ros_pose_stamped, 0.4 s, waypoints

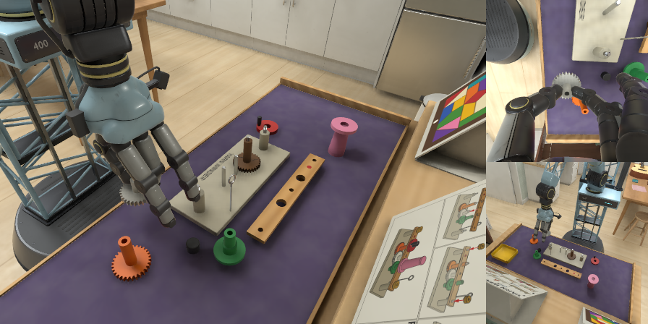R 610 -221 914, 3 0 -100, 100 -8 3, 12, tips 0 -19 175, 30 95 176, 0 16 177, -30 99 175. Camera 934 -464 1277, -35 67 -65, 87 49 4
pose: {position: {x: 0.6098, y: -0.2208, z: 0.9142}, orientation: {x: 0.733, y: 0.680, z: 0.010, w: 0.009}}
gripper: {position: 0.0125}
thumb: {thumb_x: 0.0000, thumb_y: -0.0193, thumb_z: 0.1752}
index: {index_x: 0.0303, index_y: 0.0950, index_z: 0.1759}
middle: {middle_x: 0.0000, middle_y: 0.0165, middle_z: 0.1774}
ring: {ring_x: -0.0303, ring_y: 0.0995, ring_z: 0.1749}

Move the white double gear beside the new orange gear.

pose: {position: {x: 0.6022, y: -0.2389, z: 0.8589}, orientation: {x: 0.733, y: 0.680, z: 0.008, w: 0.011}}
gripper: {position: 0.0000}
thumb: {thumb_x: 0.0000, thumb_y: -0.0096, thumb_z: 0.1718}
index: {index_x: 0.0303, index_y: 0.0954, index_z: 0.1759}
middle: {middle_x: 0.0000, middle_y: 0.0026, middle_z: 0.1718}
ring: {ring_x: -0.0303, ring_y: 0.0993, ring_z: 0.1750}
